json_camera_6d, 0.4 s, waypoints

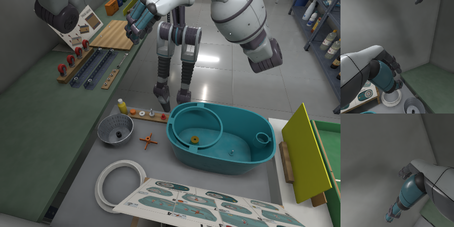R -293 -315 224, 30 93 -20, -92 23 -30, 119, tips 21 -14 152, 30 130 154, 6 130 155. L -90 -223 501, -59 51 63, 41 -48 78, 20, tips 21 -38 153, 34 -78 154, 9 -78 155. Camera 749, -2 -63 -78
{"right": {"position": [-0.293, -0.315, 0.224], "rotation": [0.235, -0.281, -0.930, -0.923, 0.235, -0.305], "gripper": 0.119, "thumb": [0.021, -0.014, 0.152], "index": [0.030, 0.130, 0.154], "middle": [0.006, 0.130, 0.155]}, "left": {"position": [-0.090, -0.223, 0.501], "rotation": [-0.697, -0.713, -0.078, 0.407, -0.482, 0.776], "gripper": 0.020, "thumb": [0.021, -0.038, 0.153], "index": [0.034, -0.078, 0.154], "middle": [0.009, -0.078, 0.155]}}

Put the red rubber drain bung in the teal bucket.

{"right": {"position": [-0.293, -0.316, 0.224], "rotation": [0.235, -0.282, -0.930, -0.923, 0.236, -0.305], "gripper": 0.119, "thumb": [0.021, -0.014, 0.152], "index": [0.030, 0.130, 0.154], "middle": [0.006, 0.130, 0.155]}, "left": {"position": [-0.145, -0.233, 0.552], "rotation": [-0.693, -0.718, 0.059, 0.575, -0.502, 0.646], "gripper": 0.020, "thumb": [0.022, -0.037, 0.154], "index": [0.034, -0.078, 0.155], "middle": [0.009, -0.078, 0.155]}}
